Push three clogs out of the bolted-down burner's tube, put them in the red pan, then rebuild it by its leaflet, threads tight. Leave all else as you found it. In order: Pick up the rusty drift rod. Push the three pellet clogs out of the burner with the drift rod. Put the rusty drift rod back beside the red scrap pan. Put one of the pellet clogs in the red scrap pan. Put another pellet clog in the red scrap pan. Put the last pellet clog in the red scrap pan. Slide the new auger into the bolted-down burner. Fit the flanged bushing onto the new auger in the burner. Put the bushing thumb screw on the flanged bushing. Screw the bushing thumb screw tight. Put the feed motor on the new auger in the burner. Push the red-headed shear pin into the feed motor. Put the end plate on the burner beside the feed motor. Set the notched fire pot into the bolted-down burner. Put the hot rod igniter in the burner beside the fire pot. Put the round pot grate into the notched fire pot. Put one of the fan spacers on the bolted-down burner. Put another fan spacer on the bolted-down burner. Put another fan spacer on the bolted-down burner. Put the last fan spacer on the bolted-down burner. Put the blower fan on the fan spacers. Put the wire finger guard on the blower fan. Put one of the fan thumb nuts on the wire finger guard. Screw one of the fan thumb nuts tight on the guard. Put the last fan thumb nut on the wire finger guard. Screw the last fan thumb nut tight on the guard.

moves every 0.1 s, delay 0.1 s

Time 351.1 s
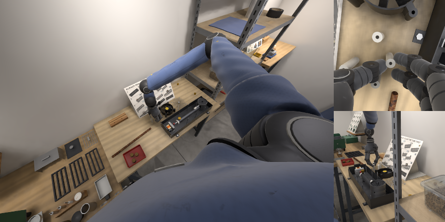C555 R477707376506600506573500432006t500486676i515516678m485513677e563569396 E476555

hold
hold
R501487499500499500500i500490497
R505476501500497500500m500499500
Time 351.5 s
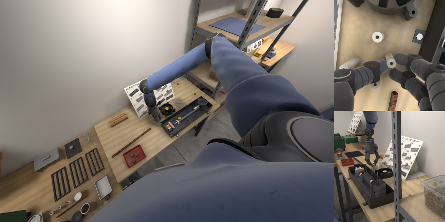C555 R477706376506600506573500432003t500487675i515516678m485510676e563568396 E476555

R520473507500489500500
R536476512500480500500
R546478516500475500500
R549479516500474500500e559476489
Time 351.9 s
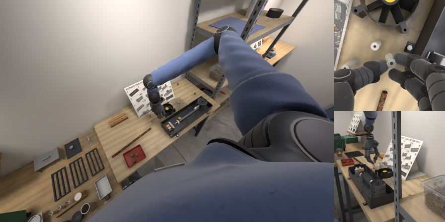C555 R488696380504600508586500449003t500487676i515516678m485509676e581559394 E476555

R550479516500474500500
R549478517499473500500
R549479517499473499500
R548479517500473499500t500505498e559483474
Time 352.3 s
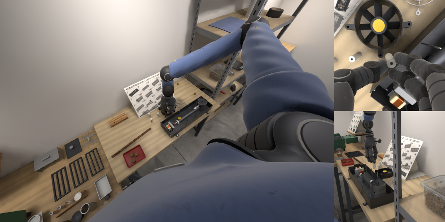C555 R509687387501600508599500486003t500487676i515516678m485509676e607550386 E476555

R548479517500473500500e559484471
R549478517500473500500e559488467
R550477518500473500500e555490465
R549482516500473499500e552495464
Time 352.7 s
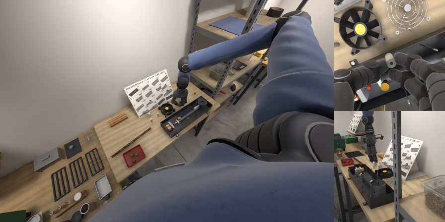C555 R530678395497600508597501526003t500487676i515516678m485509676e631544372 E476555

R547482516500474499500e546498465
R541486515500477499500e537497470
R525502508500486499500
R508512503
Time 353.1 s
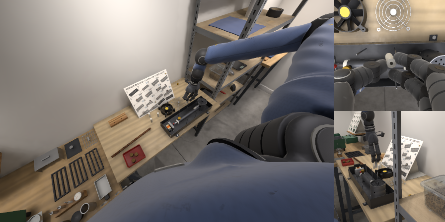C555 R549673403495600507581501558003t500487676i515516678m485509676e645543361 E476555

R500512499500499499500i500490496
hold
R500499498
hold
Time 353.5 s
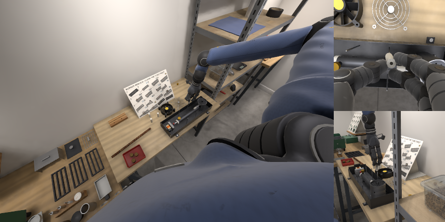C555 R550677403495600506580500560003t500487676i515516678m485509676e645544361 E476555

hold
hold
R497501498505500499500
R496502497509500498500
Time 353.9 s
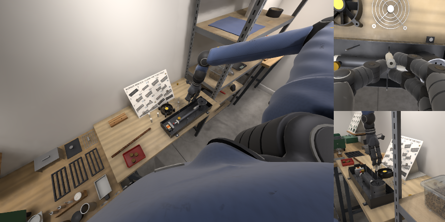C555 R550677403495600507580500560003t500487676i515516678m485509676e645545361 E476555

R498501496
R499499497
R500498498501500500500
hold
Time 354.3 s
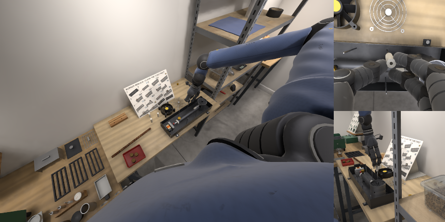C555 R550678402497599514580494560003t500487676i515516678m485509676e645545361 E476555

R499499499
R499499499
R499500499
R499502498
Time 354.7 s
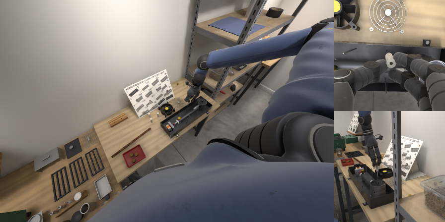C555 R550678402497599515580494560003t500487676i515516678m485509676e645545361 E476555

R499503498
R500502499
R500502499
R499502498
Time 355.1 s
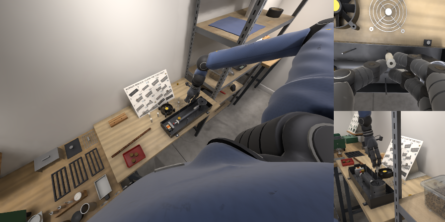C555 R550680402497599515580494560003t500487676i515516678m485509676e645546362 E476555

R499501498
hold
Rt500504499i500489496
hold
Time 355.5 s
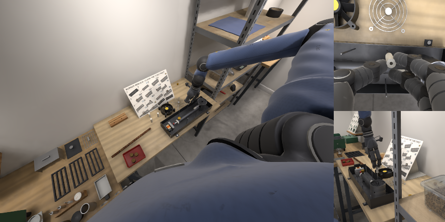C555 R550681402497599515580494560003t500487676i515516678m485509676e645546362 E476555

R499500499
R499507499
R499515499i500491496m500501500
R500521499
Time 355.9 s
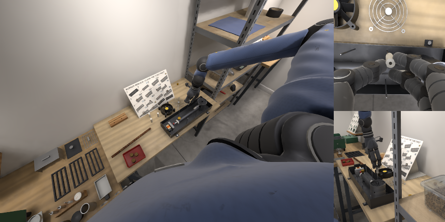C555 R550683403497599515580494560004t500486676i515515678m485509676e643548363 E476555

R500524498i500492497
R500524498t500505498
R499523499500500500500e498517502
R499523499
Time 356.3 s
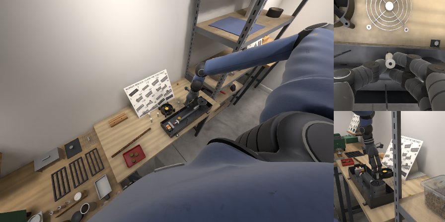C555 R550694402497599514580494560004t500486677i515514678m485510676e641553365 E476555

R499523498
R499520498
R499516499
R499509499
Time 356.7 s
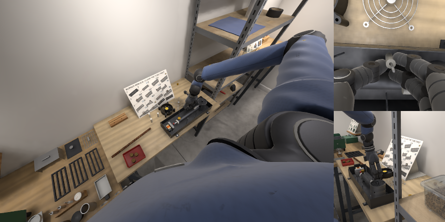C555 R550704402497599514580494560004t500486676i515515678m485510676e638558367 E476555

Rt500504498i500493497
Rt500501499i500498499
Rt500499500i500501500m500501500
Rt500498500i500502500m500503500
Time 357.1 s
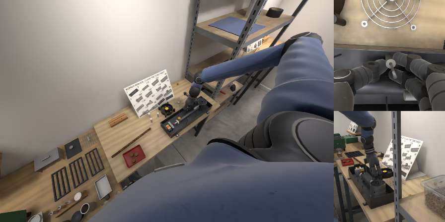C555 R550706402497599514580494560005t500485676i515516678m485510676e638558367 E476555

Rt500497500i500503500m500504500
Rt500495500i500504500m500505500
Rt500493500i500505500m500507501
Rm500507502
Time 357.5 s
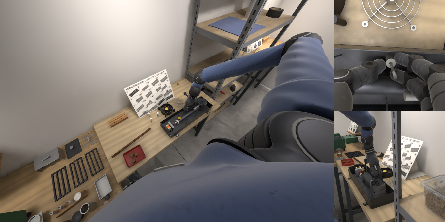C555 R549706403497599514580494560013t500481676i515519678m485514676e639558367 E476555

Rt500497500
Rm500504501
hold
Ri500499500
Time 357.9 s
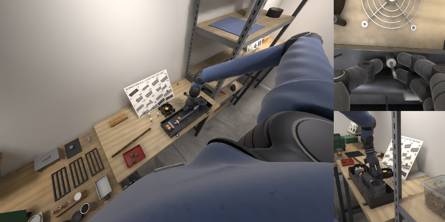C555 R550706403497599514580494560022t500477676i515522678m485521678e639558367 E476555

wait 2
R500487498
R500474498
R499465499
R499463499e509485494
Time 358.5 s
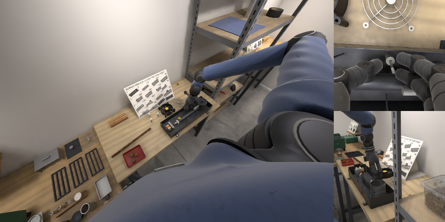C555 R550699402497599515580494560022t500477676i515521678m485521678e642555364 E476555

R497458499e507484494
R492458498499499500500e505485497
R473475493498496500500e486491513
R453496488498493499500e464499530
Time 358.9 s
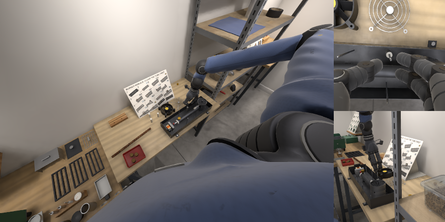C555 R547682402496599514579495561022t500477676i515521678m485521678e641549365 E476555

R442507486498491499500e453504536
R440509486498491500500e452505534
R442509485498491501500e453505530
R443508484498491501500
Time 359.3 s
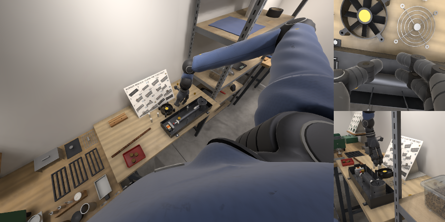C555 R523685397495599511571496570022t500477676i515521678m485521678e620550379 E476555

R443509484498491501500
R442509485498492500500
R444509487498492500500e448508521
R448508487498492501500
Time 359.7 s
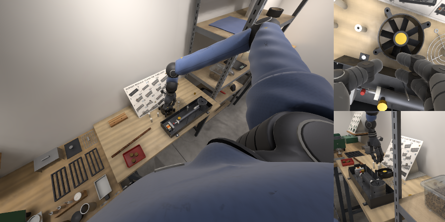C555 R499690391494600507561498579022t500477676i515521678m485521678e596553390 E476555

R460505490499494501500
R472503492499496501500
R486501495
hold
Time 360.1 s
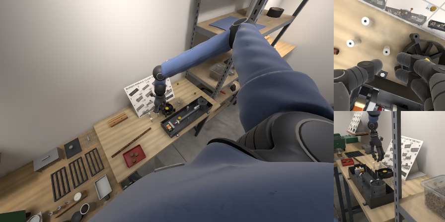C555 R484692387493600504555501584022t500477676i515521678m485521678e585555393 E476555

hold
hold
R498508499
R498517499501500499500
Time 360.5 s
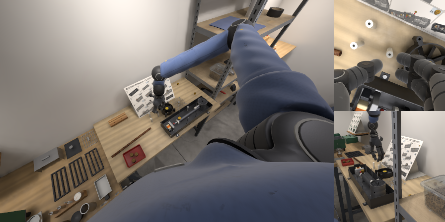C555 R483692387492600504555501584022t500477676i515521678m485521678e584556394 E476555

R499522499
R499522499
R500520498
R500515498
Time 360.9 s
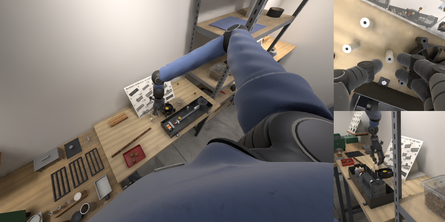C555 R483702387493600505555500584022t500477676i515521678m485521678e582563394 E476555

R500508498
hold
hold
Rt500504500i500496500m500497500
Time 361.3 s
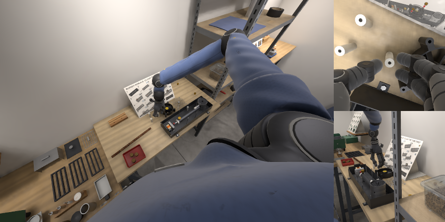C555 R483706387493600505555500584022t500477676i515521678m485521678e581564394 E476555

Rt500505500i500495500m500496500
Ri500495500
Rt500505500i500495500m500496500
Rt500505500i500495500m500496500
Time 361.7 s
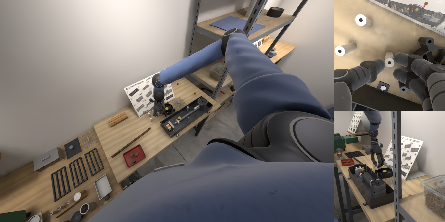C555 R483706387493600505555500584012t500482676i515516678m485518678e581564394 E476555

Rm500496500
Rt500501499i500499499m500501500
R499499499t500503498i500496498m500499499
Rt500507497i500493497m500497499e500499500
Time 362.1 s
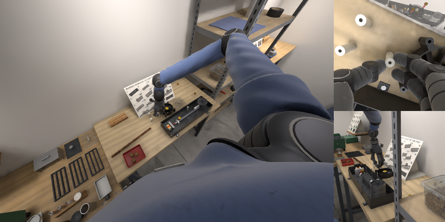C555 R483706387493600505555500584009t500484676i515516678m485516678e581564394 E476555

Rt500509497i500491497m500494498
Rt500508497
Ri500490497
Rt500507497m500498499
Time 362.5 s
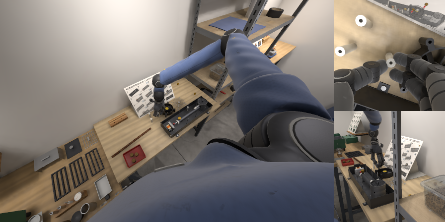C555 R483706387493600505555500584004t500487675i515516678m485510676e581564394 E476555

Ri500489496
hold
R500497499
R500488499
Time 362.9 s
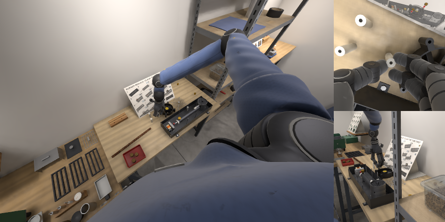C555 R483706387493600505555500584003t500487675i515515679m485509675e581564394 E476555

R503478498
R516472498500503500500
R531471499500507500500
R541471499500509500500e547481488
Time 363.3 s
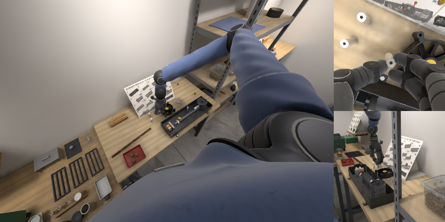C555 R488697387493600505557500582003t500487675i515515679m485509675e586560393 E476555

R544471498500509500500e549481485
R545472498500510500500
R545473498499510499500
R544472499499510499500
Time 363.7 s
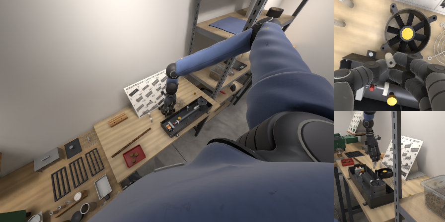C555 R509684387493600506570500572003t500487675i515515679m485509675e612551384 E476555

R544472499500510499500
R541476499500509499500e544489474
R537483499500508499500e536493477
R522498499e520501487
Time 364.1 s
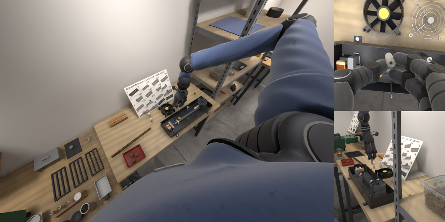C555 R527674387494600507579500561003t500487675i515515679m485509675e630546373 E476555

R508511499499502499500e505506497
R500512499e499507501
Rt500506498i500488495e500502500
hold
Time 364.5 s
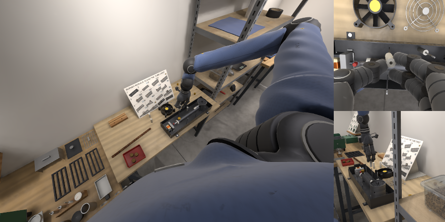C555 R529679387495600506580500560003t500487675i515515678m485509675e631548373 E476555

hold
R500498498
hold
R498500498502500499500
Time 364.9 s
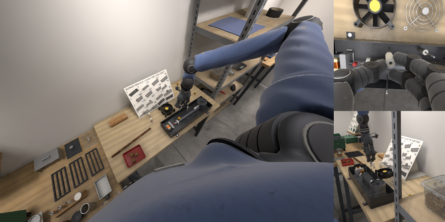C555 R529678387495600507580500560003t500486676i515515678m485509675e631548373 E476555

R498502496505500498500
R498502496506500498500
hold
R499499498
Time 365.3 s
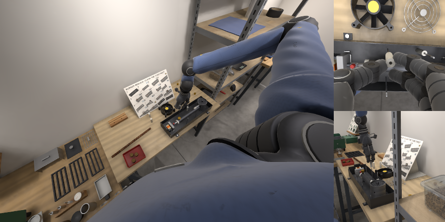C555 R529679386497599512580495560003t500486676i515515678m485509675e629548374 E476555

hold
hold
R499499499
R499501499
R500502499
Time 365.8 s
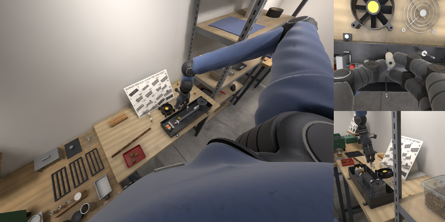C555 R529680386497599512580495560003t500486676i515515678m485509675e628549374 E476555

R500503498
R500503498
R499502498
R499501499
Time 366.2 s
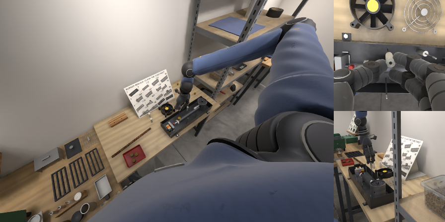C555 R529682386497599512580495560003t500486676i515515678m485509675e628549374 E476555

hold
hold
R500499498
hold
hold
